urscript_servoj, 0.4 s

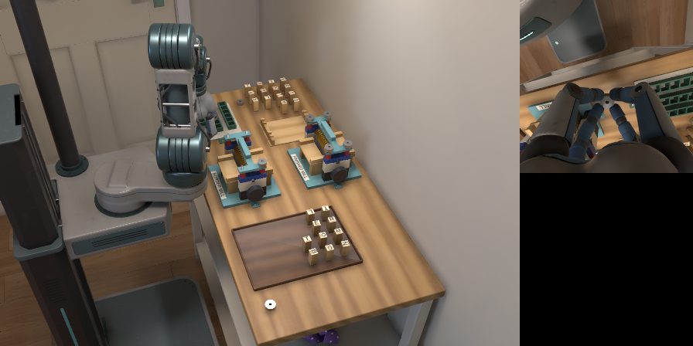R joints 20 -89 -2 136 0 46 40, 310 184 87, 0 1 -100, 88 48 1, 20, tips 0 -18 156, 20 0 156, 0 21 156, -19 0 156. Torso joints 585. Base. Camera 52 -1112 1141, 24 70 -68, 95 -32 0
servoj([0.3541, -1.5564, -0.0382, 2.3712, 0.0028, 0.8020, 0.7028])
rq_move(223)
set_thumb([0.000, -0.018, 0.156])
set_index([0.020, 0.000, 0.156])
set_middle([0.000, 0.021, 0.156])
set_ring([-0.019, 0.000, 0.156])
set_torso([0.585])
set_base([0.000, 0.000, 0.0000])

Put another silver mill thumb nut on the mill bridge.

servoj([0.3961, -1.5082, -0.1499, 2.2930, 0.0070, 0.9984, -0.2173])
rq_move(246)
set_thumb([0.000, -0.008, 0.152])
set_index([0.005, 0.000, 0.148])
set_middle([0.000, 0.004, 0.148])
set_ring([-0.004, 0.000, 0.148])
set_base([0.000, 0.000, -0.0003])
